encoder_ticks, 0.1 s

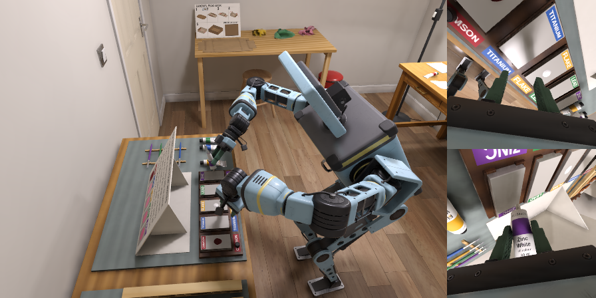R joints 129 54 -95 121 -130 45 -96, 599 -145 105, 68 44 -58, -20 88 43, 33. L joints 149 30 -116 91 -62 63 85, 583 114 83, 5 -28 -96, 56 -79 25, 46. Torso joints 258. Base. Camera 736 840 972, -15 -77 -63, -98 20 -1
3520,2668,963,3425,574,2560,953,33,3747,2394,731,3079,1348,2763,3018,46,258,0,0,2048

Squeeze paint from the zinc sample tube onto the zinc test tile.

3517,2670,963,3427,571,2559,954,31,3737,2355,745,3071,1384,2676,3241,46,258,0,0,2048
